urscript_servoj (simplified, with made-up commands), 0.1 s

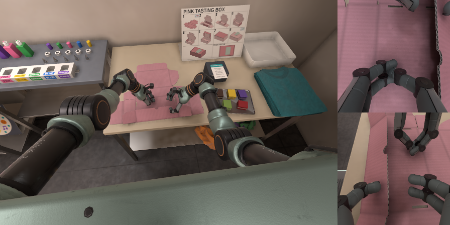R joints 27 -2 57 40 -82 -6, 560 -69 39, 5 66 -75, 100 0 7, 43, tips 0 -30 132, 12 30 130, -12 30 130. L joints 54 -10 10 23 -61 -3, 610 25 16, 2 -44 -90, -100 0 -3, 0, tips 0 -4 140, 12 -2 144, -12 4 137. Torso joints 803. Base. Camera 111 -10 748, 49 -6 -87, -13 -99 0
right: servoj([0.4634, -0.0288, 0.9913, 0.7045, -1.4233, -0.1069])
right: rq_move(168)
right: set_thumb([0.000, -0.030, 0.132])
right: set_index([0.012, 0.030, 0.130])
right: set_middle([-0.012, 0.030, 0.130])
left: servoj([0.9365, -0.1737, 0.1704, 0.3936, -1.0632, -0.0565])
left: rq_move(255)
left: set_thumb([0.000, -0.004, 0.140])
left: set_index([0.012, -0.002, 0.144])
left: set_middle([-0.012, 0.004, 0.137])
set_torso([0.803])
set_base([0.000, 0.000, 0.0000])

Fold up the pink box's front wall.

right: servoj([0.3500, -0.0419, 1.2043, 0.6723, -1.4721, -0.0753])
right: rq_move(169)
right: set_thumb([0.000, -0.029, 0.135])
right: set_index([0.012, 0.030, 0.131])
right: set_middle([-0.012, 0.030, 0.131])
left: servoj([0.9285, -0.1695, 0.1556, 0.3864, -1.0697, -0.0549])
left: rq_move(254)
left: set_thumb([0.000, -0.021, 0.128])
left: set_index([0.012, 0.015, 0.135])
left: set_middle([-0.012, 0.013, 0.137])
set_torso([0.802])
